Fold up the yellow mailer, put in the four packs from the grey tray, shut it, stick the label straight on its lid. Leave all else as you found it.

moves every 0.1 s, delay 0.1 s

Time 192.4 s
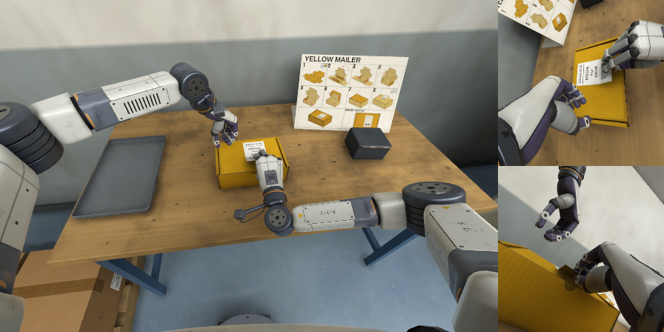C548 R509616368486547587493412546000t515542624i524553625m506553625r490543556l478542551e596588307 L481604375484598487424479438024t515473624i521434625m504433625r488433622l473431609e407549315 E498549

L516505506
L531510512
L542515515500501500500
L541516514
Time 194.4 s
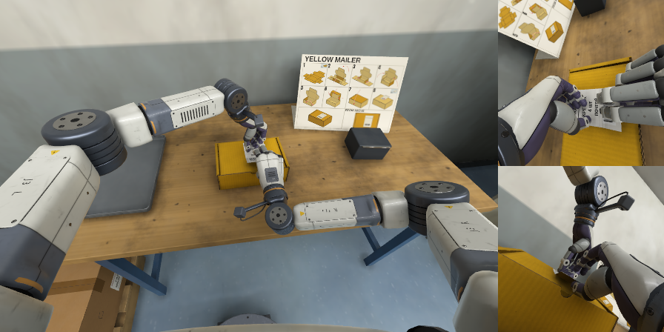C548 R510614367486547587492412546019t516527625i524561625m506562625r490541562l478540555e597587307 L505616383486598488423482438019t515473624i521440624m504436624r488433622l473431609e430557322 E498549

R502499481t499505499r500500502l501499504e504500497 Li501482504
R502499481t499506499r500500502l500500502 Li500481504m499489505
R502499481r500500502 Li500480503m500488504
R502500482t499507498l500500501 Li500479503m500488504
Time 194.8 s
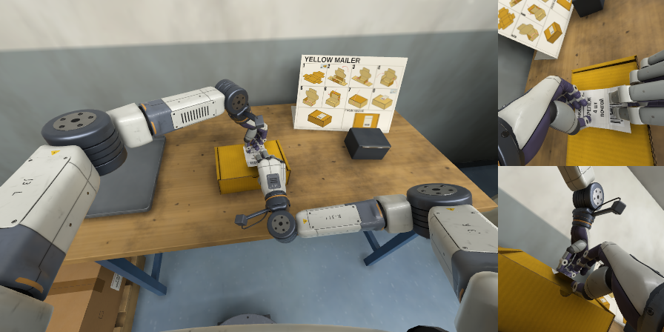C548 R510614362486546588493411546018t515528625i524561625m506562625r490541565l478539559e598588306 L505616383486598488423482439020t515473624i521439625m504436624r488433622l473431609e430557322 E498549

R502499486t499507498r500499501 Li500479503m500488504
Rt499507498 Li500479503
Rt500501500 Lm499490504
Rt500498501
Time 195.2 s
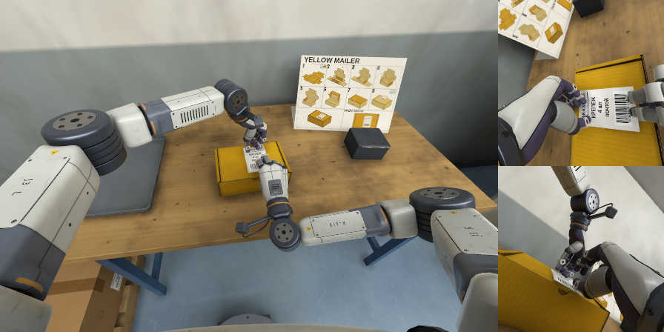C548 R511613358486546587493411546011t514535623i524561625m506562625r490540566l478539560e600589306 L505616384486598489423482439025t515473624i521433626m504432626r488433622l473431609e430557323 E498549

R500503505
hold
Lm499492503
R500503506
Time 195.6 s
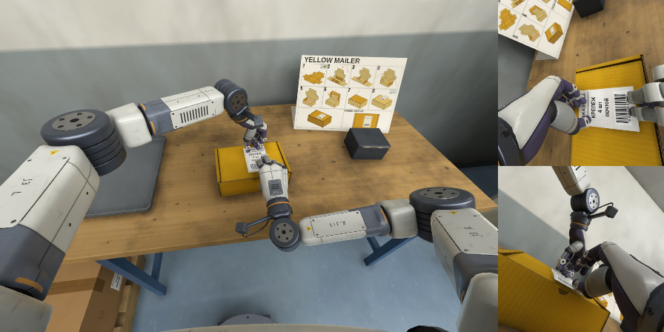C548 R511613358486547587492412546014t514533624i524561625m506562625r490540566l478539560e600589305 L505616383486598489423482439025t515473624i521434626m504432625r488433622l473431609e430557323 E498549

R500505507 Lm499493503
R500504507
hold
R500502504
